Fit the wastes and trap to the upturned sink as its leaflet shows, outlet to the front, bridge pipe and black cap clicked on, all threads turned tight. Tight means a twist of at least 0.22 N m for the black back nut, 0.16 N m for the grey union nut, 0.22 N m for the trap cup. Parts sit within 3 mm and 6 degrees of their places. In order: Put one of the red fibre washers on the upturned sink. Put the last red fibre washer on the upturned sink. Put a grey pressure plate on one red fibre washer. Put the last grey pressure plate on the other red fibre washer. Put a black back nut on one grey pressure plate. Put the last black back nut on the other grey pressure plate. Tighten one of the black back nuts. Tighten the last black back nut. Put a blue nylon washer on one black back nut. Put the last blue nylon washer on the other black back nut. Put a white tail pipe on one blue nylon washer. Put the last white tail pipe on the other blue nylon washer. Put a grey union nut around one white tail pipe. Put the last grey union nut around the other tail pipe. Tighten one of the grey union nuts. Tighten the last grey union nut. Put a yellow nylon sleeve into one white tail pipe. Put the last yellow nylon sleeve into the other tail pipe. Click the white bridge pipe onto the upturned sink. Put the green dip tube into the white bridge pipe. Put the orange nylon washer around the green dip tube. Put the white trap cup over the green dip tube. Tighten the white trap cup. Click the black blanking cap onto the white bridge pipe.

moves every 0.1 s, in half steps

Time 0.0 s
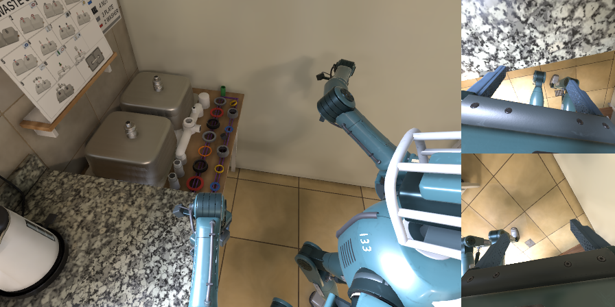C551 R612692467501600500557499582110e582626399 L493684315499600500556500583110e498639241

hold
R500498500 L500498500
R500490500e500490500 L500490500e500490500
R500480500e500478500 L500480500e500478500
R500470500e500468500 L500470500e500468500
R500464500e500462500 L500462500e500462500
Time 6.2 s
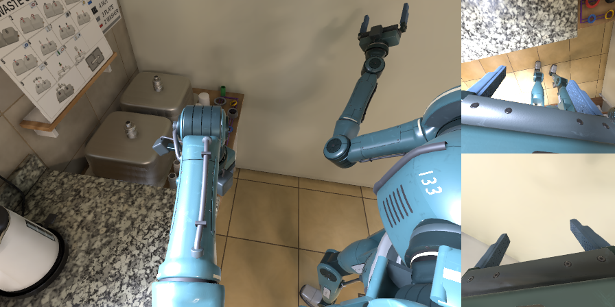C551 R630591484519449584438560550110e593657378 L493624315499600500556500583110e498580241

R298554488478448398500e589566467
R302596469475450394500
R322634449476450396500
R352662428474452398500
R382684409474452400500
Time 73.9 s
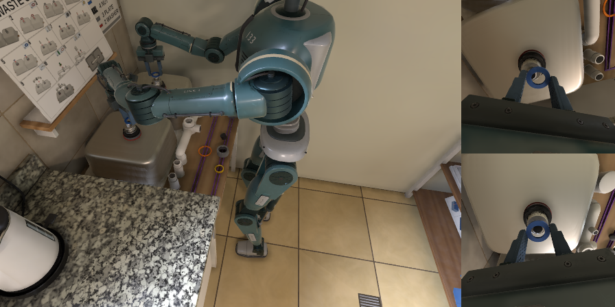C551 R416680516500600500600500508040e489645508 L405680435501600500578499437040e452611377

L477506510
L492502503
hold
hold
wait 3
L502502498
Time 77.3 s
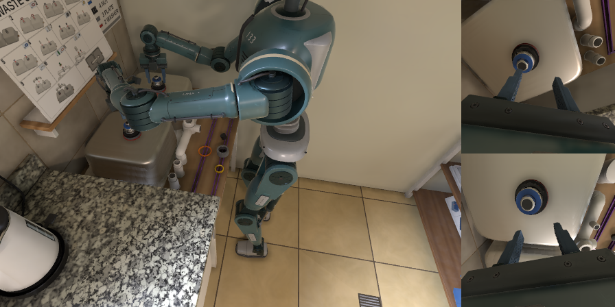C551 R421682502492600500598507518055e494653504 L409677427499600500563500423055e451608369

R534516398503480510500 L552498433500534500500
R538522398505480508497e537538466 L554504432500534498497
R539528402507482505500e537532468 L554510432500534498500
R540532402504482504500 L558512432500534498500
R542532401504482504500 L562514432500534500500
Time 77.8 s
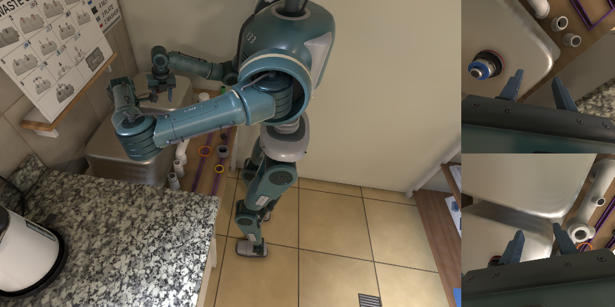C551 R430688477486599503593512534052e505663494 L422679411500600500539500408052e456607346

R545534405505482506500 L560514432500534500500e533492424
R545530409503482508500 L556514434500532498500
R538524422503486506500 L549510445500526498500
R528516439500490504500 L538508460500520500500
R519510464500494502500 L522506476500512500500
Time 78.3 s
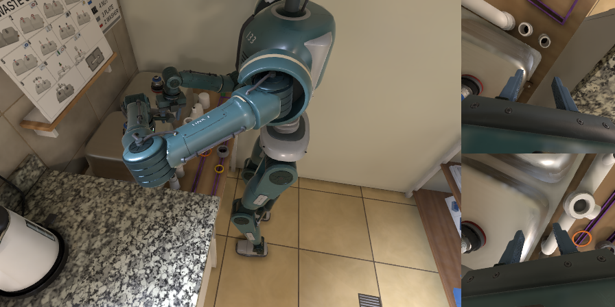C551 R441695454480598503586516548052e514668485 L437682395499600500511500401052e465606329

R509504485 L509502489
L502500498
hold
hold
B498502505
B494506518
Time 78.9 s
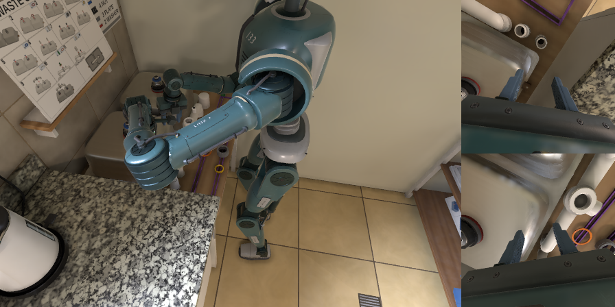C551 R442696451480598503586516549052e515669484 L438682392500600500512500401052e466606327

B488511536
B483515551
B480518559
B479518560
B482516553
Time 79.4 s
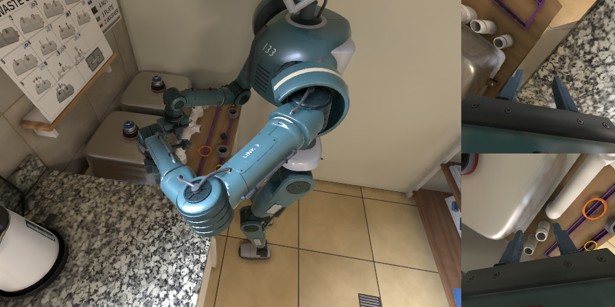C551 R448696420480598499574516565052e513669468 L456682361500600500531500405052e494606304

B488511538
B494506519
hold
hold
hold
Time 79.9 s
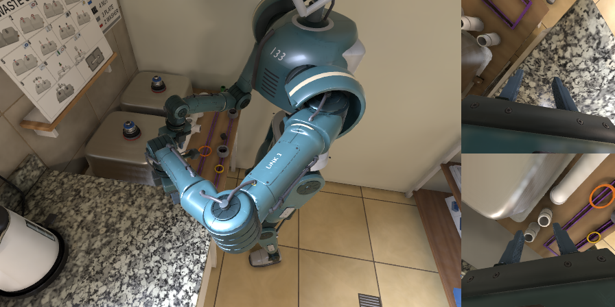C551 R450696412480598498571516568052e513669462 L462682354500600500536500407052e506606297

hold
hold
R500500500501500494500
R502502500501500486500
R502502496502500478500
R502504496503500474500
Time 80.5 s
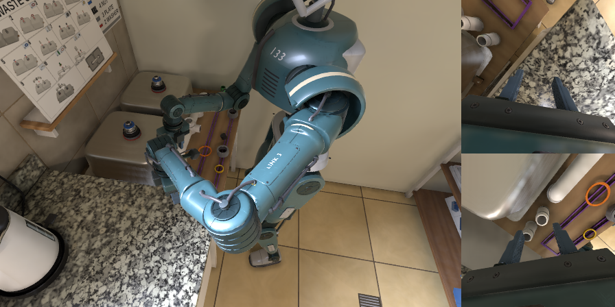C551 R451696412489599499572508569052e510667459 L462682354500600500536500407052e506606297

R504520498502500478500
R504538500501500488500
R502552500500500496500
R500560500
R500564502
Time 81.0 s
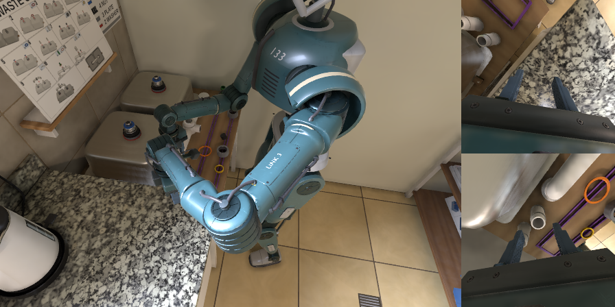C551 R451707411500600500573500569052e509666457 L462682354500600500536500407052e506606297

R502564502500500500500
R502564500
R500560500
R502552500
R502540500500500500470
